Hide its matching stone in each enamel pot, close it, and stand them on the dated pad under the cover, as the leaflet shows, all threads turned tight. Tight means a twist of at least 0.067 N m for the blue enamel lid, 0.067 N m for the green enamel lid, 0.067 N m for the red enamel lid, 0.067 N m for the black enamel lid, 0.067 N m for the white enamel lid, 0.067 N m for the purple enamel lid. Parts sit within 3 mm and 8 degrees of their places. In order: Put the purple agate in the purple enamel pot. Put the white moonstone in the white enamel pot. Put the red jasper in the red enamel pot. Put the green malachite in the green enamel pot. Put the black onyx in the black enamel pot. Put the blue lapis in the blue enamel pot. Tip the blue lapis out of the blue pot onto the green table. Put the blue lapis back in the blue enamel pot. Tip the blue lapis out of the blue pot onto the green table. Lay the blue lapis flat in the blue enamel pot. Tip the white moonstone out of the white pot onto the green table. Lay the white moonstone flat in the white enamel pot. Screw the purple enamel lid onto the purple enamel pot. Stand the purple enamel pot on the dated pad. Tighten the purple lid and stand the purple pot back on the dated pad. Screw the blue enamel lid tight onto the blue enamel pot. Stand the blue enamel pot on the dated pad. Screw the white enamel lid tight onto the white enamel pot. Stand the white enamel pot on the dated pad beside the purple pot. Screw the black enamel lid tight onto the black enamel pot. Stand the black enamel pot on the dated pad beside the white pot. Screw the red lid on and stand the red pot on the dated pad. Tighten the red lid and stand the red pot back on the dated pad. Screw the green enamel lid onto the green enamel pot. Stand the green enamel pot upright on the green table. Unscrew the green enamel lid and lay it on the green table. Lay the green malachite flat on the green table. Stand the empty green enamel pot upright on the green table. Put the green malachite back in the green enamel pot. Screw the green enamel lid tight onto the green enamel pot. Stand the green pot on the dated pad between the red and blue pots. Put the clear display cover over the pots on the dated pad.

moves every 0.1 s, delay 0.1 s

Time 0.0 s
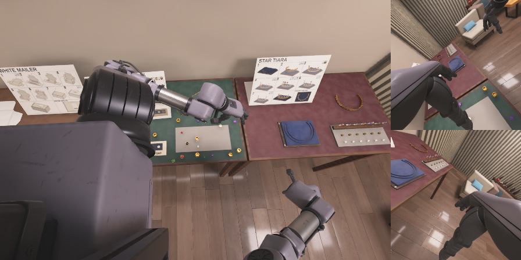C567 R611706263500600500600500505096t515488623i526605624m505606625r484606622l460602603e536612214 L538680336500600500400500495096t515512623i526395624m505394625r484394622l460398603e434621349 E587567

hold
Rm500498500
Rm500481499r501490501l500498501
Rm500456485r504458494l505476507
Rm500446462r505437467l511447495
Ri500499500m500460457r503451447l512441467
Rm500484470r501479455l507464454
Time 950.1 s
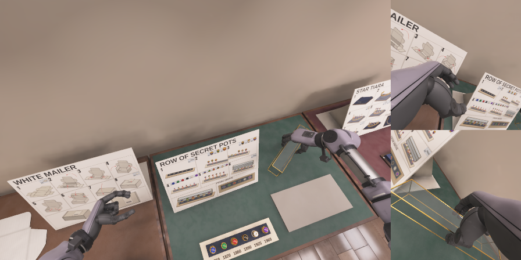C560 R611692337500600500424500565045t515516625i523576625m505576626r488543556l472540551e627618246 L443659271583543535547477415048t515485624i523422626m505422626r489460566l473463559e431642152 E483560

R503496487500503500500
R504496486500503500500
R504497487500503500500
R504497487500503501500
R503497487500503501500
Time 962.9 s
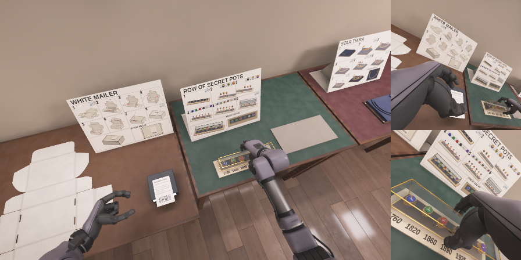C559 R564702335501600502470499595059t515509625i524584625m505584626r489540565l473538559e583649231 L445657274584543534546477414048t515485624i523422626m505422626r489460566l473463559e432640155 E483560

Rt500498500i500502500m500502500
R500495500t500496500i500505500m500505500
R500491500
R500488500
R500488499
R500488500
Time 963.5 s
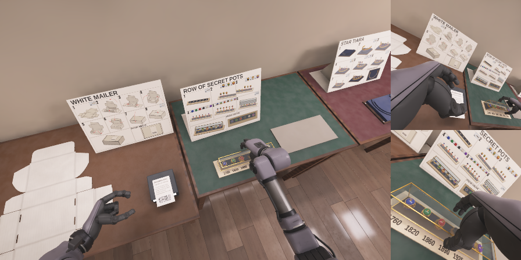C559 R564698335501600502470499595067t515506625i524588625m505589626r489540566l473538559e584649231 L445657274584543534546477414048t515485624i523422626m505422626r489460566l473463559e432640155 E483560

R500489500
R500488500
R500488499
R501489499
R501489499
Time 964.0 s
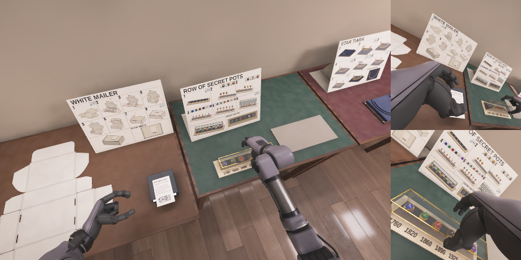C559 R564692335501600502470499595067t515506625i524588625m505589626r489540566l473538559e586648231 L445657274584543534546477414048t515485624i523422626m505422626r489460566l473463559e432640155 E483560

R501489498
R500488498
R501488497
R501488498
R501489497
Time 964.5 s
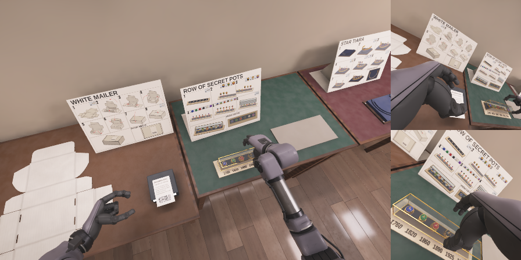C559 R564686333501600502470499595067t515506625i524588625m505589626r489540566l473538559e588648231 L445657274584543534546477414048t515485624i523422626m505422626r489460566l473463559e432640155 E483560

R501489497
R501489496
R501489496
R501490496
R501490496
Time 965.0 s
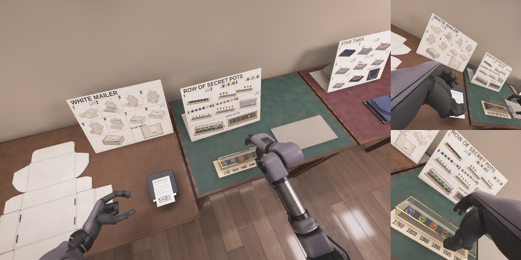C559 R565680332501600502470499595067t515506625i524588625m505589626r489540566l473538559e591647231 L445657274584543534546477414048t515485624i523422626m505422626r489460566l473463559e432640155 E483560

R502490495
R502489495
R502489495
R501490495
R501490495
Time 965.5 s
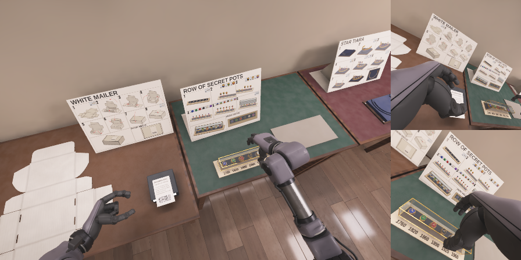C559 R566675329501600502470499595067t515506625i524588625m505589626r489540566l473538559e595645230 L445657274584543534546477414048t515485624i523422626m505422626r489460566l473463559e432640155 E483560

R502490495
hold
R500498499
hold
hold
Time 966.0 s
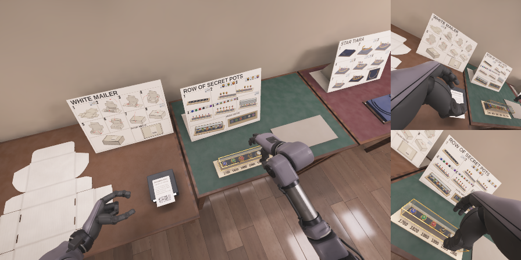C559 R566672328501600502470499595067t515506625i524588625m505589626r489540566l473538559e598644229 L445657274584543534546477414048t515485624i523422626m505422626r489460566l473463559e432640155 E483560

hold
hold
hold
hold
hold
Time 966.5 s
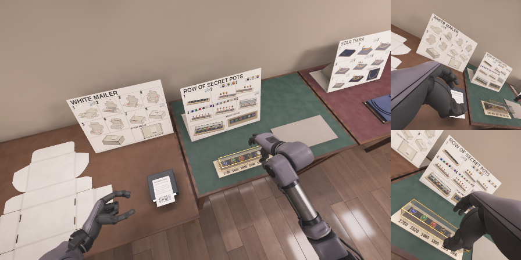C559 R566672328501600502470499595067t515506625i524588625m505589626r489540566l473538559e598644229 L445657274584543534546477414048t515485624i523422626m505422626r489460566l473463559e432640155 E483560

hold
hold
hold
hold
hold
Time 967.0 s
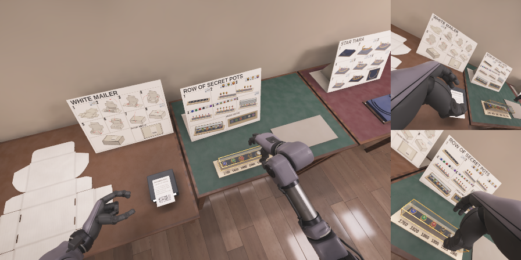C559 R566672328501600502470499595067t515506625i524588625m505589626r489540566l473538559e598644229 L445657274584543534546477414048t515485624i523422626m505422626r489460566l473463559e432640155 E483560

done
